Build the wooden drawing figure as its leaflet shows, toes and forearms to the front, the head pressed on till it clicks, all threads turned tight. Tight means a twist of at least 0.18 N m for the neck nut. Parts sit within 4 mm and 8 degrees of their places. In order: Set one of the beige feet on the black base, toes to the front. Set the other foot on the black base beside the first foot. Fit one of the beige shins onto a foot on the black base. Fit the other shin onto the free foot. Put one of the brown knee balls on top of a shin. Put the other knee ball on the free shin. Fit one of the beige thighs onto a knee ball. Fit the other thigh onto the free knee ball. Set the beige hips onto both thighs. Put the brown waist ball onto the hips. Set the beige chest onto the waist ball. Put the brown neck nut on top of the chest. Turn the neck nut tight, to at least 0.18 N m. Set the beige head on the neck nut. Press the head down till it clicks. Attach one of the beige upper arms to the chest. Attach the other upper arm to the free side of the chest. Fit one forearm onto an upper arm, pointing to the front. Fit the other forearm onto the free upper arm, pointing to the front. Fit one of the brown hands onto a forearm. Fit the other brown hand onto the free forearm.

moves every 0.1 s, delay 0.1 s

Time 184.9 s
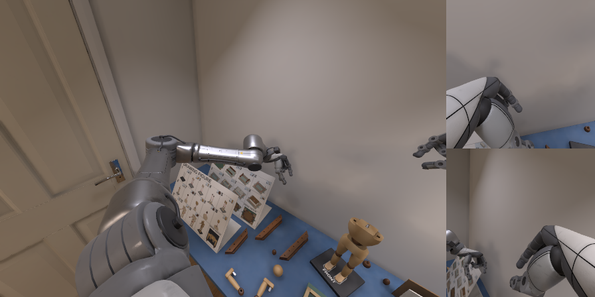C530 R623555332454581537516467593007t516534635i517567635m507547580r489544571e633559214 L572619392544581462438498422035t513484634i517414636m507453580r489457571e442573370 E555530

B511525554
B509519541
B506512526
hold
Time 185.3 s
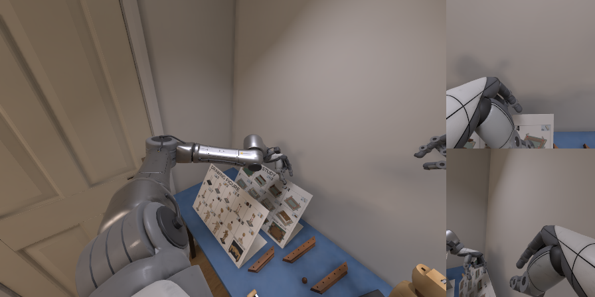C530 R623555331454581537516467593007t516534635i517567635m507547580r489544571e634559207 L572619391544581462438498422035t513484634i517414636m507453580r489457571e446573368 E555530

hold
hold
hold
hold
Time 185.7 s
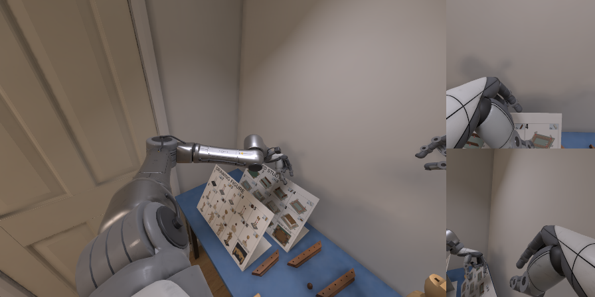C530 R623555332454580537516466593007t516534635i517567635m507547580r489544571e633559209 L572619391544582463438498422035t513484634i517414636m507453580r489457571e446573371 E555530

R498500502 L498500501
E490501
R500499496 E467505
E434511
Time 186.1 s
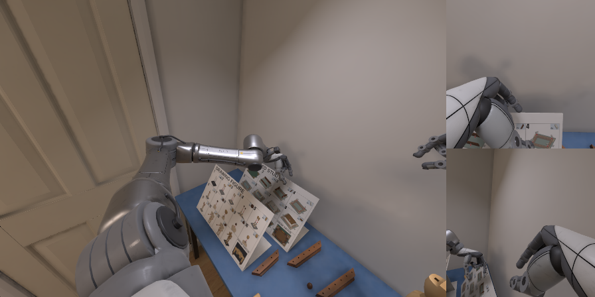C530 R622555334453581536515467593007t516534635i517567635m507547580r489544571e634559210 L570619393545581463439498421035t513484634i517414636m507453580r489457571e444573369 E554530

E400518
E371523
E352526
E346527
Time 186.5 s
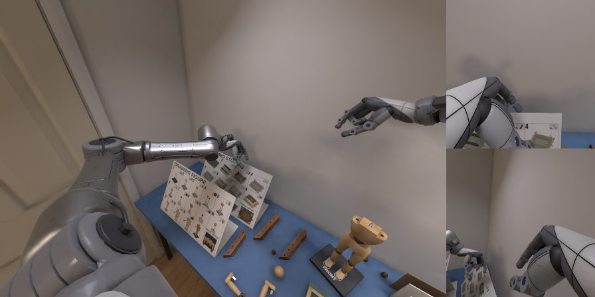C534 R570553373443580515477466591007t516534635i517567635m507547580r489544571e629558265 L499617407556582484475498403035t513484634i517414636m507453580r489457571e392571336 E531534

E352526
E369523
E398518
E435512
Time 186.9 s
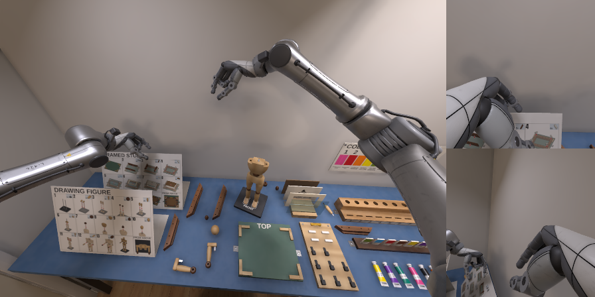C540 R484551389443580483433466567007t516534635i517567635m507547580r489544571e591556327 L406615382556582515528498404035t513484634i517414636m507453580r489457571e352569266 E500540

L501499499
hold
hold
hold
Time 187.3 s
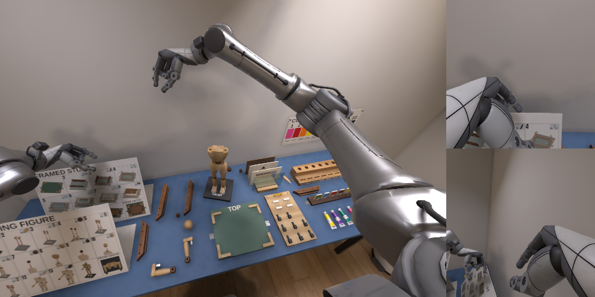C542 R449551382448580471420466550007t516534635i517567635m507547580r489544571e567555345 L375615358551582527549498413035t513484634i517414636m507453580r489457571e347568233 E487542

hold
hold
R508510502502500498500t500499500
R514523505504500496500t499496500i499504500
R521536509506500494500t499493500i500507500
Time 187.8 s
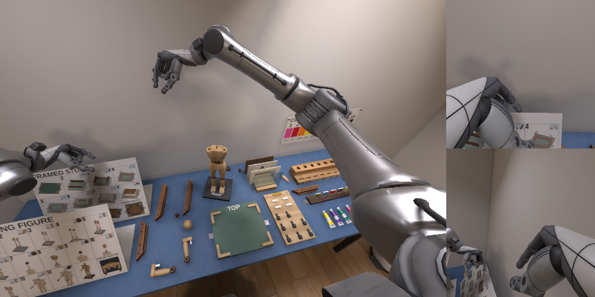C542 R451555384450583473419467549008t516533635i517568635m507547580r489544571e568556345 L374615357551581527549498413035t513484634i517414636m507453580r489457571e347568232 E487542

R525543511508501492500t499490499i500510500
R527546511509501492500t499490499i500510500
R527548511509500491500
R526548511509500491500
